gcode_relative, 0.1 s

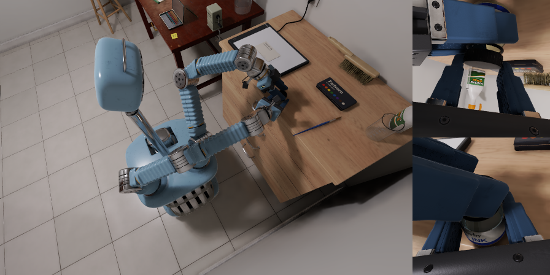R 129 580 31, -33 90 -29, 94 34 0, 50. L 130 577 75, 56 52 -64, -68 73 0, 42. Camera 458 109 745, -41 13 -90, 46 88 -8

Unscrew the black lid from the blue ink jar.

T1 G91 G1 X0.0 Y0.0 Z0.0 A0.0 B0.0 C0.0 S39.8
T2 G91 G1 X-0.1 Y-0.2 Z0.0 A0.0 B0.1 C0.9 S59.2
